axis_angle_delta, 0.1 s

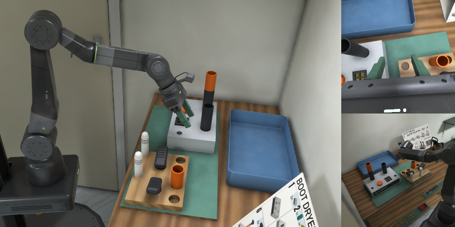R 606 -84 1013, 52 -17 -84, -32 -95 0, 60. Base. Camera 394 -1035 1673, 13 82 -55, 99 -12 5

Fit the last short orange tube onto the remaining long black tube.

position: -2.4 -5.3 -2.1; rotation: -0.02 0.03 -1.00 8.1
base: 0.0 0.0 0.0
